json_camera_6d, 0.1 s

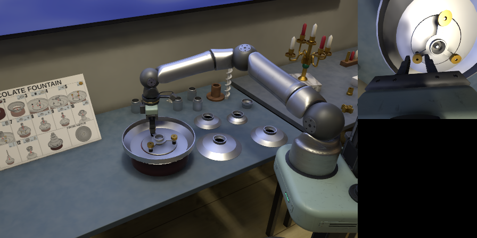R -108 35 1334, 0 84 54, 10 54 -83, 38. Base. Camera 874, 1 -84 -54
{"arm": {"position": [-0.108, 0.035, 1.334], "rotation": [0.995, -0.052, 0.086, 0.100, 0.542, -0.834], "gripper": 0.038}, "base": [0.000, 0.000, 0.000]}

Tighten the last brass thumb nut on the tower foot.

{"arm": {"position": [-0.109, 0.035, 1.334], "rotation": [0.995, -0.052, 0.082, 0.097, 0.544, -0.833], "gripper": 0.038}, "base": [0.000, 0.000, 0.000]}
